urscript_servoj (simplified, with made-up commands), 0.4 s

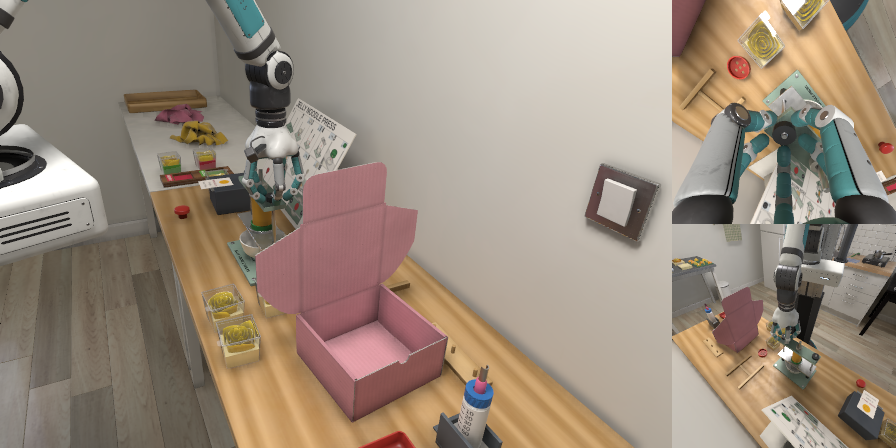R joints -5 32 114 1 34 -63, 537 48 206, 0 1 -100, 38 92 1, 38, tips 0 -28 146, 26 -8 146, 16 22 147, -16 22 146, -26 -8 147. Torso joints 822. Base. Camera 1 -688 606, 62 63 -46, 72 -69 3
servoj([-0.0930, 0.5500, 1.9928, 0.0184, 0.5986, -1.1012])
rq_move(193)
set_thumb([0.000, -0.028, 0.146])
set_index([0.026, -0.008, 0.146])
set_middle([0.016, 0.022, 0.147])
set_ring([-0.016, 0.022, 0.146])
set_little([-0.026, -0.008, 0.147])
set_torso([0.822])
set_base([0.000, 0.000, 0.0000])

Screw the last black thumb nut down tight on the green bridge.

servoj([-0.0977, 0.5489, 1.9940, 0.0068, 0.5967, -1.9469])
set_thumb([0.000, -0.027, 0.146])
set_index([0.025, -0.008, 0.146])
set_middle([0.016, 0.021, 0.147])
set_ring([-0.016, 0.021, 0.146])
set_base([0.000, 0.000, -0.0001])
